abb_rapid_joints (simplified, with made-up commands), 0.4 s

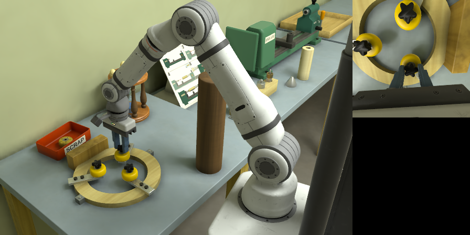R joints 2 32 107 0 41 98, 577 -19 80, 0 0 -100, 98 -18 0, 30. Torso joints 582. Base. Camera -84 821 837, 40 -75 -52, -88 -47 0
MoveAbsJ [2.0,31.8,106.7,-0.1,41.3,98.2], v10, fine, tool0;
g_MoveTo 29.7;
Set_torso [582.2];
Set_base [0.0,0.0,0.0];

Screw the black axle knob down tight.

MoveAbsJ [2.1,31.9,106.6,0.0,41.4,150.1], v10, fine, tool0;
g_MoveTo 0.0;
Set_base [-0.2,0.0,0.0];
